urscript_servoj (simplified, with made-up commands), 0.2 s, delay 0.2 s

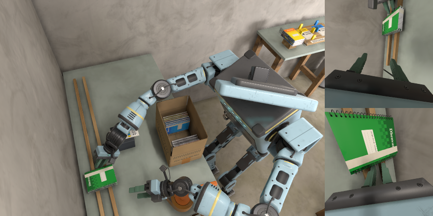R joints 119 10 -123 39 98 -37 -49, 803 -183 47, 59 4 -80, 80 -11 59, 16. L joints 111 34 -91 92 31 -35 -30, 709 74 169, 80 -44 -41, -35 21 -91, 66. Torso joints 388. Base. Camera 805 411 1211, -32 -52 -79, -87 48 3
right: servoj([2.0711, 0.1763, -2.1473, 0.6750, 1.7049, -0.6494, -0.8487])
right: rq_move(217)
left: servoj([1.9409, 0.5859, -1.5854, 1.6083, 0.5409, -0.6140, -0.5280])
left: rq_move(103)
set_torso([0.388])
set_base([0.000, 0.000, 0.0000])

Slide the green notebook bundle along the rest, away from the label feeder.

right: servoj([2.1265, 0.2201, -2.1277, 0.7414, 1.6899, -0.6854, -0.8402])
left: servoj([1.9219, 0.5575, -1.5722, 1.5954, 0.5052, -0.6255, -0.5107])
